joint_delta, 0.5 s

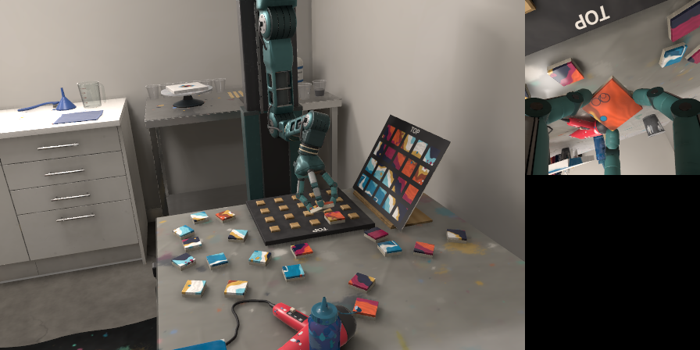R joints -12 -5 117 -22 -108 -34, 432 32 135, 59 12 -80, 54 68 50, 58, tips 0 -37 152, 32 18 152, -33 19 152. Torso joints 741. Base. Camera 1561 -316 705, -92 14 -37, 18 98 -6

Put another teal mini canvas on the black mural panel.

R450486541301512001485t500506499i492496498m508495498 B500500500
